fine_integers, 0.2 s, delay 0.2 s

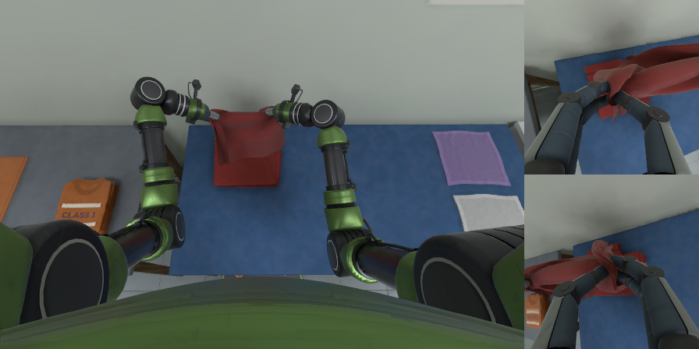R 618 -47 1127, 53 26 -81, -4 -94 -33, 0, tips 0 -9 144, 12 6 147, -12 7 146. L 616 176 1127, 43 -24 -87, -32 -94 11, 0, tips 0 8 144, 12 -5 146, -12 -7 147. Base. Head 0 66. Camera 94 1 1821, 40 0 -92, 0 -100 0
61820,-4670,112719,-27135,1862,-7670,0,0,-879,14368,1151,565,14668,-1152,671,14555,61586,17554,112678,28377,-4227,7145,0,0,788,14360,1152,-524,14600,-1151,-673,14687,0,0,0,12,11529

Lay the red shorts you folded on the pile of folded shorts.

61806,-4676,112754,-27133,1875,-7678,0,0,1652,12884,1151,-1789,13339,-1152,-1357,13466,61557,17570,112720,28372,-4233,7151,0,0,-1771,12797,1152,1541,13446,-1152,1685,13390,-12,-26,-1,-14,11536
